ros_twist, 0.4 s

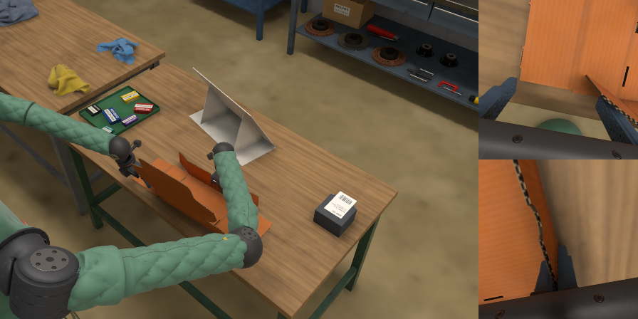R 879 -75 808, -1 0 -100, 100 1 -1, 3. L 700 225 831, 24 -7 -97, -2 -100 7, 109. Base. Camera -77 -874 2251, 56 42 -71, 61 -79 1

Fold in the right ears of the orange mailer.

right_twist: {linear: {x: 0.000, y: -0.001, z: 0.000}, angular: {x: 0.00, y: 0.00, z: 0.00}}
right_gripper: {position: 0.000}
left_twist: {linear: {x: 0.021, y: -0.175, z: 0.024}, angular: {x: 0.12, y: 0.41, z: 0.01}}
left_gripper: {position: 0.110}
cmd_vel: {linear: {x: 0.000, y: 0.000}, angular: {z: 0.000}}
